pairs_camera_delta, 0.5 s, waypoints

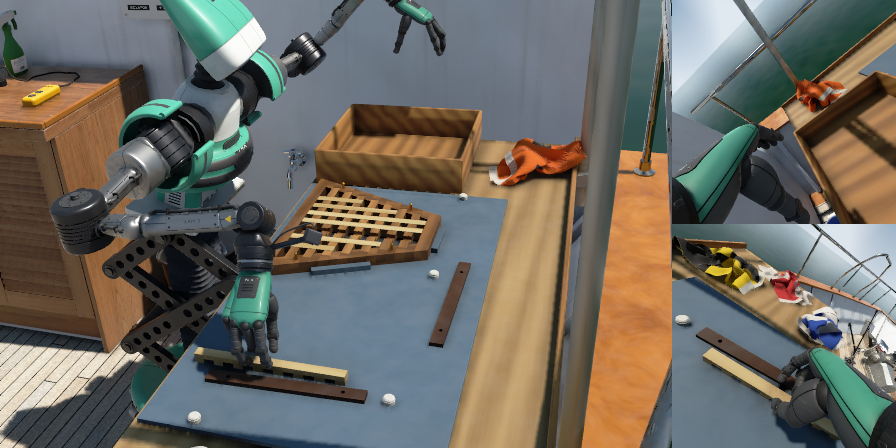R -110 212 1253, 18 88 44, -27 48 -83, 7, tips 15 30 124, 21 68 126, 6 34 76, -13 69 122, -19 33 63. L 219 -464 2026, 5 88 48, -95 -11 30, 96, tips 15 12 123, 21 -106 124, 4 -106 125, -12 -107 122, -28 -104 102. Base. Camera 1677, -6 -88 -48

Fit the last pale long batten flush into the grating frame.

R: position x=+1 y=+16 z=+7 rotation rx=+0.0 ry=+0.2 rz=-0.2 grip=+1 thumb thumb_x=+0 thumb_y=-1 thumb_z=+0 index index_x=+0 index_y=+0 index_z=+0 middle middle_x=+0 middle_y=+0 middle_z=+1 ring ring_x=+0 ring_y=+1 ring_z=-1 little little_x=+0 little_y=+0 little_z=+0 | L: position x=+0 y=+0 z=+0 rotation rx=+0.0 ry=+0.1 rz=-0.1 | base forward=+0 left=+0 turn_left=+0.0
